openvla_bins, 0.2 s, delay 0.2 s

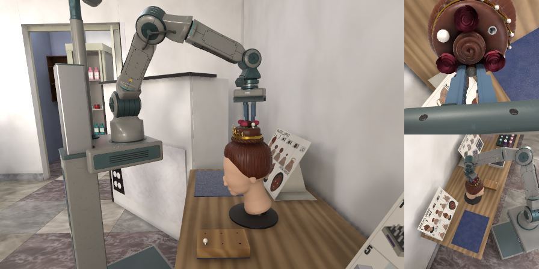R 182 -51 860, 5 98 18, -88 -4 47, 12. Camera 1183, -2 -98 -18

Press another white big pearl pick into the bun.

128 125 128 128 128 128 63
